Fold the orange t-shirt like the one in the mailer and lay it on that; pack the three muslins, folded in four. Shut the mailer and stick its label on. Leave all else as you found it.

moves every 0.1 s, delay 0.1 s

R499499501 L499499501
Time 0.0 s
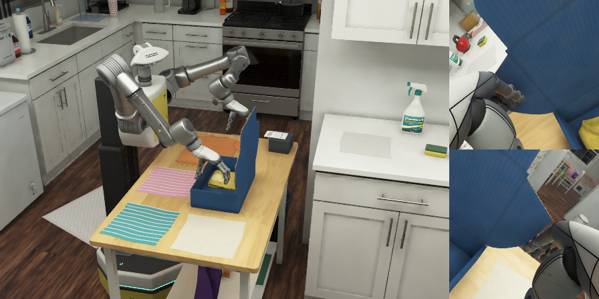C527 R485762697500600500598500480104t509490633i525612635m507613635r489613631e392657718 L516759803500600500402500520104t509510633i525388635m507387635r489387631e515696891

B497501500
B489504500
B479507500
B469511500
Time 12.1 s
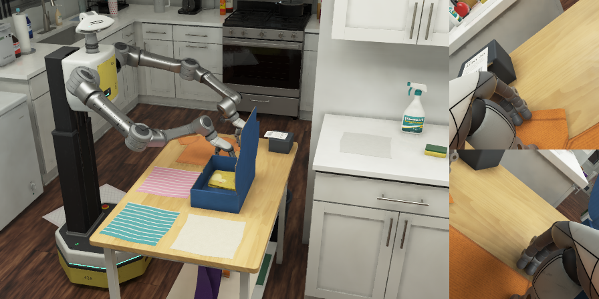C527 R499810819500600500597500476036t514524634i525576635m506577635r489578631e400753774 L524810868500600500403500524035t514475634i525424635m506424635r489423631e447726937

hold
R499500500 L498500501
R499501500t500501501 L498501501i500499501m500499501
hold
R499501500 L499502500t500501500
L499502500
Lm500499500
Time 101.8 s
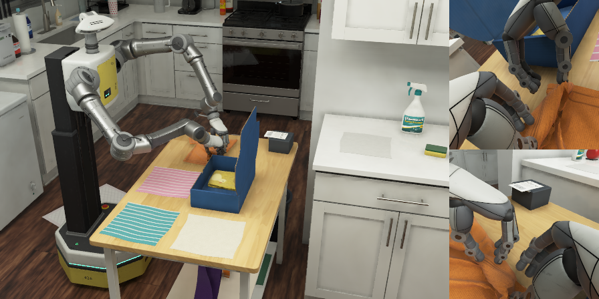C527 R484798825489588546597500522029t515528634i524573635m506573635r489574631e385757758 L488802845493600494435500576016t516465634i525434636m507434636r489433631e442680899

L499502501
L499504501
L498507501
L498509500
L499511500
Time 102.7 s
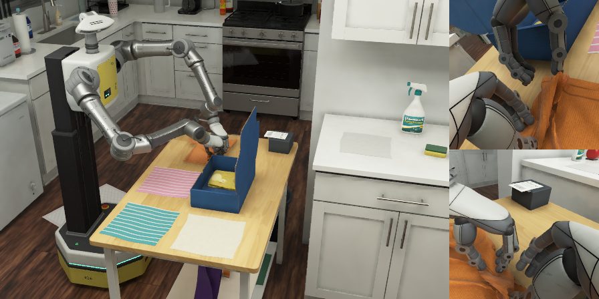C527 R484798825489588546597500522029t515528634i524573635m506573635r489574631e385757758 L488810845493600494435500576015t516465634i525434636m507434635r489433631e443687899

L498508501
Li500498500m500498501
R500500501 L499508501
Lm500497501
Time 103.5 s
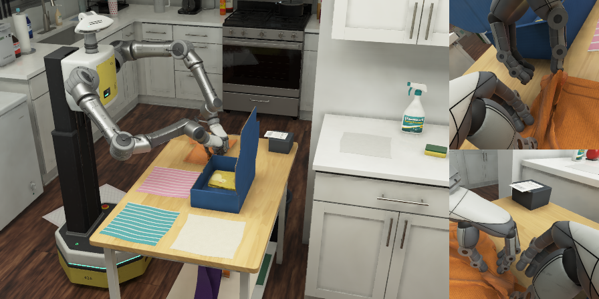C527 R484798826489588546597500522029t515528634i524573635m506573635r489574631e385757758 L488810844493600494435500576016t516466634i525434635m506435634r489433631e443688898

R500498500501499501500
R499497499502499501500 Li499498500m500496502
R499496498503500501500e500495496
R498495497504501501500 Lt500499499m500496502
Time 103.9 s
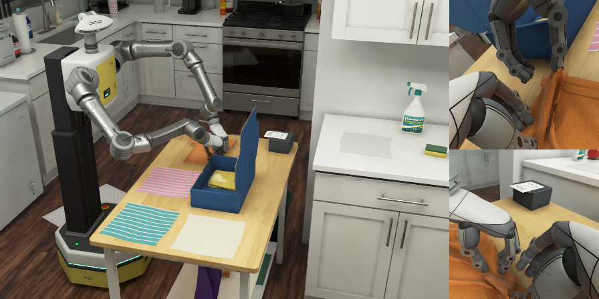C527 R483797825488587548597500523029t515528634i524573635m506573635r489574631e385756757 L488810844493600495435500576016t516465635i524433635m506434635r489433631e443688897

R498494497504500501500t500499501 Li500498501
R498494498504500501500
R498495498503500501500t500497501 Li501498501
R498496498503500501500 Lm500495503
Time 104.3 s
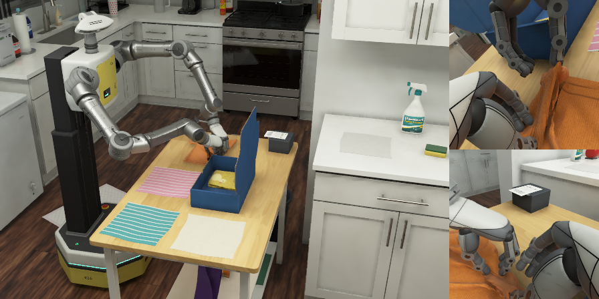C527 R483795824488584553597500522027t515530635i524573635m506573635r489574631e383755755 L489810844493600494435500576015t516465634i524434635m506434635r489433631e443688898

R499496498
Rt499496500
R499498499t499495500 Li500497501m501494503
hold
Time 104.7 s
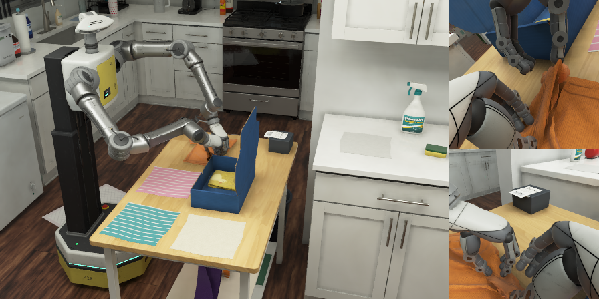C527 R482795824487583554597500522027t515530634i524573635m506573635r489574631e383755755 L489810844493600494435500576014t516465634i525434635m506435635r489433631e443688898

Rt499494500 Lm501493503
hold
Lt500501501i500497501
Rt499494501 L498508502
Lm500493503
hold
Lt500502501
hold
Lt500503500m500493502
hold
Lm499493502
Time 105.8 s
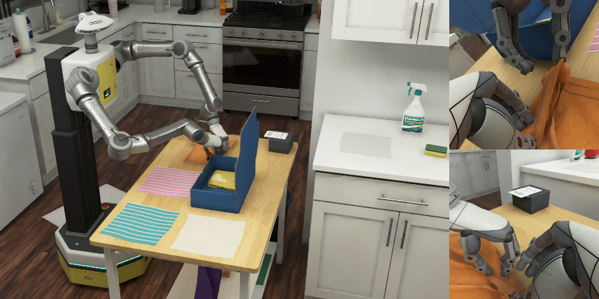C527 R482795824488583554597500522030t515527634i524573635m506573635r489574631e383755755 L489810844494600494435500576016t516465634i525433636m506432635r489433631e443688899

Lt499503501
Lm500495502
hold
R500498499501499501500 Lt499503501
R500497499 Li500498500
R500495499501500500500 Lt499504501m500496502
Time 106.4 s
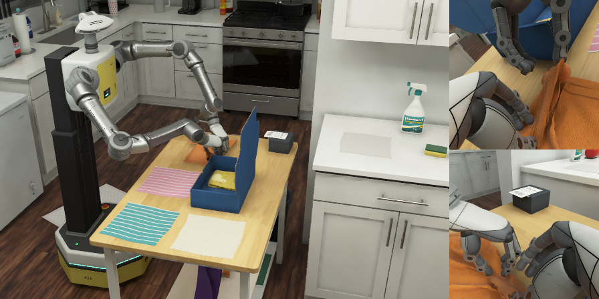C527 R482795824487583555597500523030t515527634i524573635m506573635r489574631e383755755 L489810844493600494435501576016t516465634i525433636m506432635r489433631e443688899

R499494499501500500500
R499493499502500501500 Lm500497503
R499493499 Li500499501
R499493498502500501500t499495500 Lm500497502
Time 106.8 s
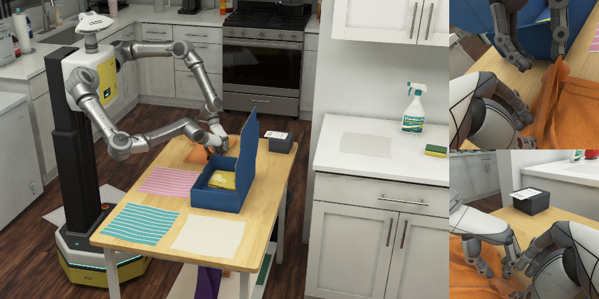C527 R482793824487581557597500522029t515528634i524573635m506573635r489574631e383755754 L489810844493600494435501576016t516465634i525433635m506432636r489433631e443688899

R500492498502499501500 Lt499504501
R500492498502499501500
R500492498502500501500t499493501
R499492498t499492501 Lm501497502
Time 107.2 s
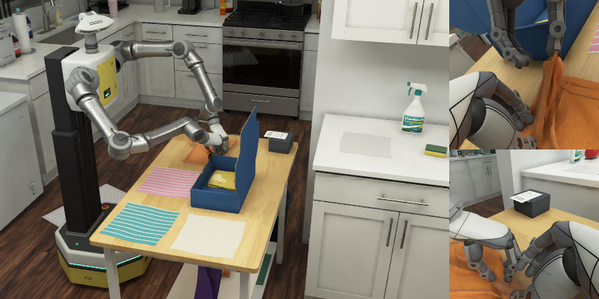C527 R482791824486580559597500523027t515530634i524573635m506573635r489574631e383754754 L489810844493600493435501576016t516465634i525433635m506433636r489433631e443688899

R499493498501500501500t498491501 Lt499505501
Lm500497501
Rt498491501
hold
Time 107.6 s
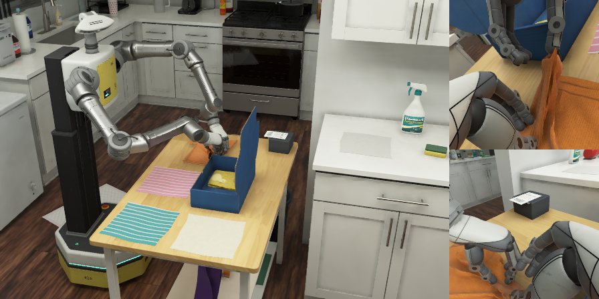C527 R482790824487579560598500522029t515528634i524573635m506573635r489574631e382754754 L488810843493600493435501576015t516465634i525433635m507433636r489433631e443688899

Rt498490501 Lt499506501
Lm500498501
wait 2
R499495499500499501500 Li499498500
Lt499507501
Lt499507502
Rt498491500 Lm499498501
Lt499502501i500499500m500501500r500502500
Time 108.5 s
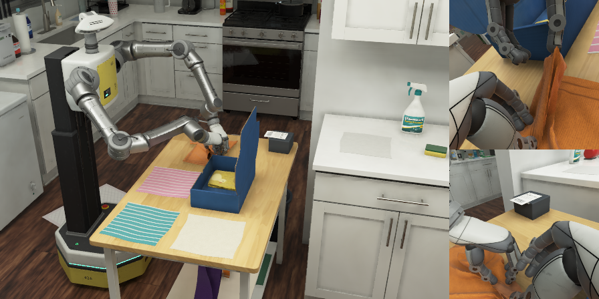C527 R482790824486579560597500522030t515527634i524573635m506573635r489574631e382754754 L488810844493600494435500576015t516464634i524433635m507433636r489433631e443688898

Lt500495498i500503499m500503499r500505500
Lt500493498i500505499m500504499r500505500
Lt500497499
Lt499499500
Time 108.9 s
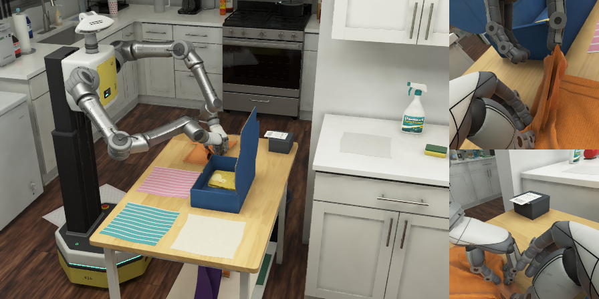C527 R482790824486579560597500522032t514526634i524573635m506573635r489574631e382754754 L488810843493600494435501576004t517457632i525437634m507436634r489438631e443688899

Rt499494501 Lt499501500i500500501r500501500
Lt499502501
Rt499495501 Lt499504502
Li500499500r500501500
Rt499495500 Lt499504501m500500501r500502500
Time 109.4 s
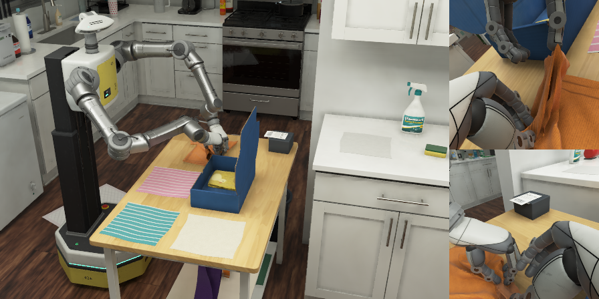C527 R482789824486579560597500522030t515527634i524573635m506573635r489574631e383754754 L489810843493600493435501576005t517458632i525436634m507437634r489440632e443688899

Rt499495500
Rt499495500 Lt499505501i500499501
hold
Rt499495501 Lt499505502
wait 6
Rt499495500
hold
hold
Rt499494500
hold
L498508505
L498509505
Rt499494501 L499510506
hold
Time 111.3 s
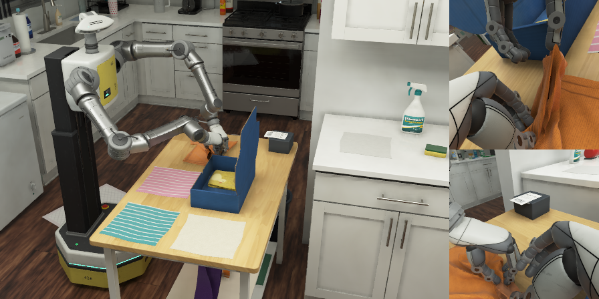C527 R482789824486579560597500523029t515528634i524573635m506573635r489574631e383754754 L489810843494600493435501576006t517459633i525437635m507437634r489440632e443689899

hold
hold
R500497498501500500500
R500496498503501499500t499494500
R499495497504502499500
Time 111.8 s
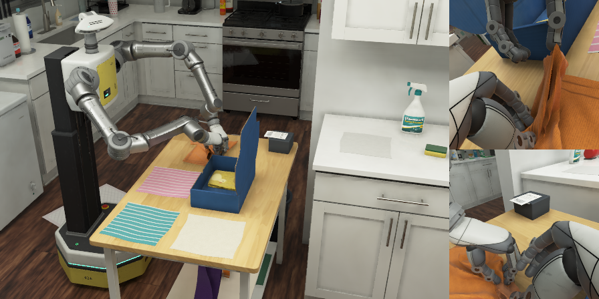C527 R482789824487578562598499522029t515528634i524573635m506573635r489574631e382754754 L489810843494600493435501576006t517459633i525437635m507437634r489440632e443689899

R498494496505503498500
R499493496507504498500
R499493496507504498500t499493501 L498510506
R499493497507504497500
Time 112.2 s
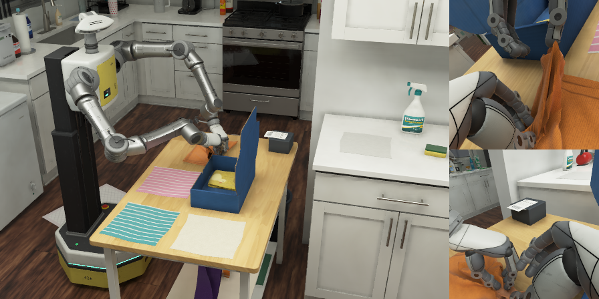C527 R482788823493573568598494517029t515528634i524573635m506573635r489574631e378758753 L489810843493600493435501576006t517459633i525437635m507437634r489440632e443689899

R498493497507504497500
R498493497504503498500
R498493498500501499500
R499492499496500499500
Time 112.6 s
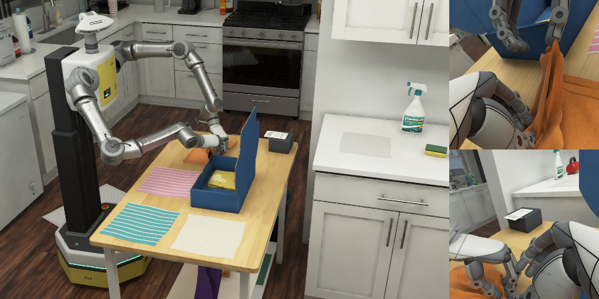C527 R482787823500568573599489511031t515526634i524573635m506573635r489574631e374761753 L489810843493600493435501576005t517459633i525437635m507437634r489440632e444689899

R499492499493500499500t499495500
R499491499492499499500
R499491499491499500500t499496500
R500492499491499500500
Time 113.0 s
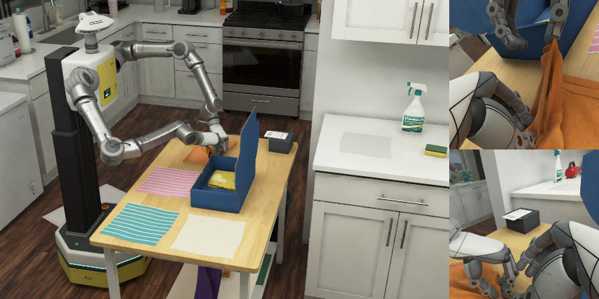C527 R482786823502575566598487512030t515527634i524573635m506573635r489574631e375760752 L489810843493600493435501576005t517458633i525437635m507437634r489440632e444689899

R500492500491499499500
R499492500491498499500
R499492500491498500500
R499492500491499500500
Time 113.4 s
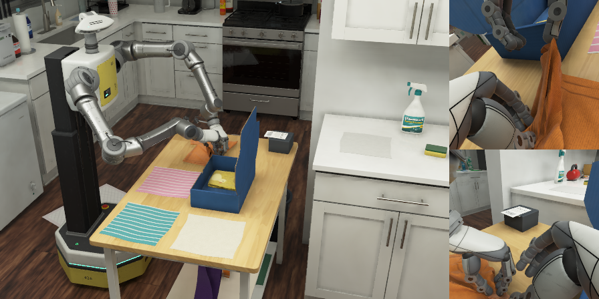C527 R482786823503583556598487514030t515527634i524573635m506573635r489574631e377758753 L489810843493600493435501576005t517458633i525437635m507437634r489440632e444689899

R499492500492499500500
R499493500493499500500
R499493499495499500500
hold
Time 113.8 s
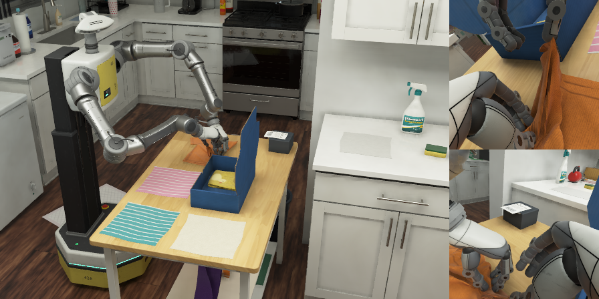C527 R482785823504589546598487516029t515528634i524573635m506573635r489574631e378757753 L489810843493600493435501576005t517458633i525437635m507437634r489440632e444689899

hold
hold
hold
hold
hold
hold
hold
hold
hold
hold
hold
hold
Rt499494501
hold
hold
hold
hold
hold
Rt499493500
hold
hold
hold
Rt499493500
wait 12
Rt499493501
hold
hold
hold
hold
hold
hold
hold
hold
Rt499494500
hold
hold
hold
hold
hold
hold
Rt499493500
hold
hold
hold
hold
Rt499493501
hold
hold
hold
hold
hold
hold
hold
hold
hold
hold
hold
Rt499494500
hold
hold
hold
hold
hold
hold
hold
hold
hold
hold
Rt499493501
hold
hold
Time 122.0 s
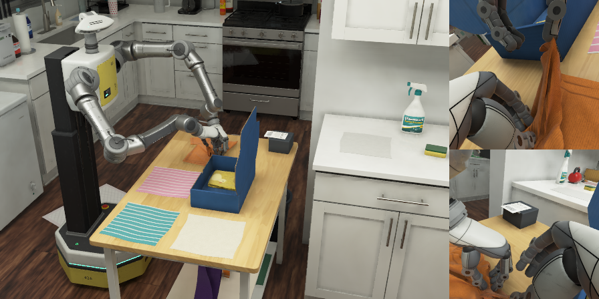C527 R482785823504589546598487516030t515527635i524573635m506573635r489574631e378757753 L489810843493600493435501576005t517458633i525437635m507437634r489440632e444689899

hold
hold
hold
hold
hold
hold
hold
Rt499494500
hold
hold
Rt499493500
hold
hold
hold
hold
hold
hold
hold
Rt499493501
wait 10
Rt499494500
hold
hold
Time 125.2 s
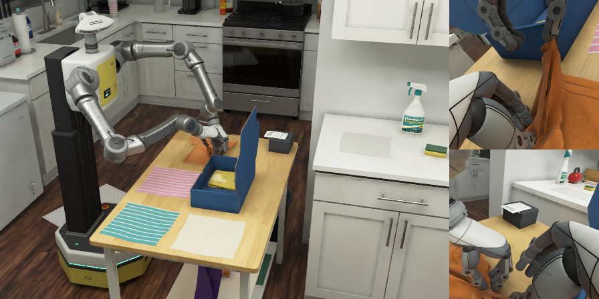C527 R482785823504589546598487516029t515528634i524573635m506573635r489574631e378757753 L489810843493600493435501576005t517458633i525437635m507437634r489440632e444689899

hold
Rt499493500
hold
hold
hold
hold
hold
Rt499493501
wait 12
Rt499494500
hold
hold
hold
hold
hold
hold
Rt499493501
hold
hold
hold
hold
hold
hold
Rt499494500
hold
hold
hold
hold
hold
hold
Rt499493500
hold
hold
Rt499493501
hold
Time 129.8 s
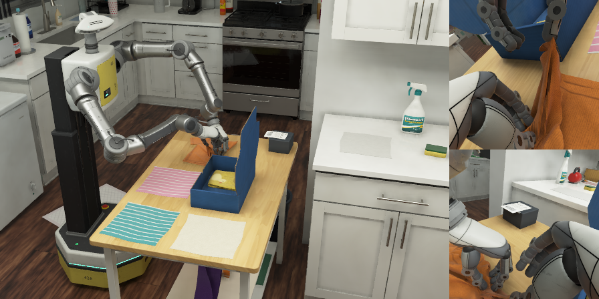C527 R482785823504589546598487516030t515527634i524573635m506573635r489574631e378757753 L489810843493600493435501576005t517458633i525437635m507437634r489440632e444688899

Rt499493501
hold
hold
hold
hold
hold
Rt499494500
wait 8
R499492497500500502500
R499491496501500503500t499493500 L499511506
R499490495502500503500
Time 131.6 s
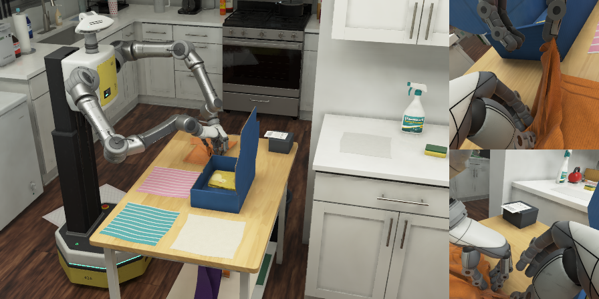C527 R482784823504588547598488515033t514524634i524573635m506573635r489574631e378756752 L489810844494600493435501576006t517459633i525437635m507438634r489440631e444689899

R498494496502499503500t500501500 L498511505
R500497498502500503500t501505500
R500497498503500503500t501505500 L498512506
R500496498503500503500
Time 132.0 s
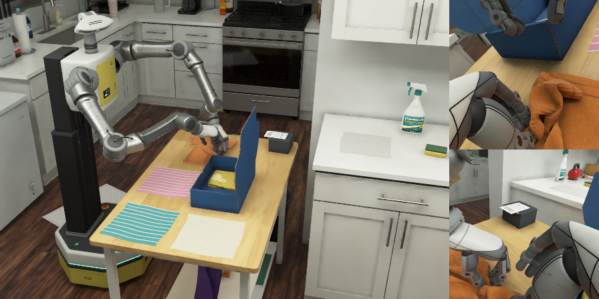C527 R481782821501587549598491515032t514525634i524573635m506573635r489574631e379754751 L489810844494600494435501576006t517459633i525437635m507437634r489440631e444689899

R499496498502501503500
R500496498502501502500t500501500 L498513505
R500497498502500502500
R500498499 L498513506
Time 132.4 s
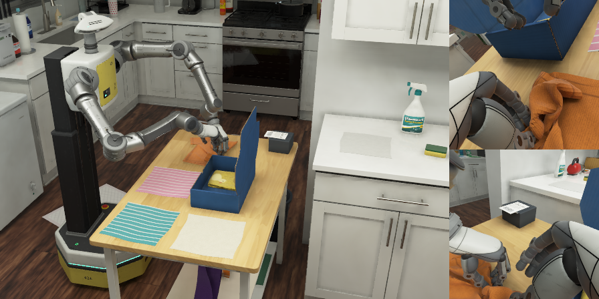C527 R481780820498585553599493514030t515527634i524573635m506573635r489574631e379753750 L489810844494600493435501576005t517458633i525437635m507437634r489440631e444689899

hold
hold
hold
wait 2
R502501501
